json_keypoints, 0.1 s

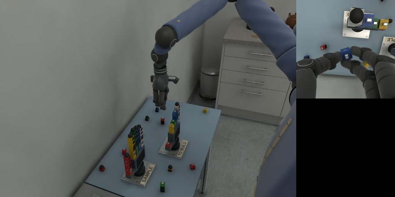R 676 -130 227, -3 -2 -100, -16 99 -1, 3, tips 0 -17 174, 15 18 178, -15 -1 175. Base. Camera 176 768 941, 45 -70 -55, -85 -52 -4
{"arm": {"points": [680.0, -128.1, 346.7, 678.2, -141.6, 226.9, 674.4, -118.4, 226.6], "thumb": [0.0, -17.2, 174.1], "index": [15.2, 18.1, 177.9], "middle": [-15.2, -0.7, 174.7]}, "base": [0.0, 0.0, 0.000]}

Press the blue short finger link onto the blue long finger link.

{"arm": {"points": [659.4, -117.3, 393.8, 657.6, -128.2, 273.8, 647.3, -111.1, 274.1], "thumb": [0.0, 13.6, 156.8], "index": [15.2, -14.0, 162.3], "middle": [-15.2, -17.6, 165.5]}, "base": [-0.1, -0.1, 0.000]}
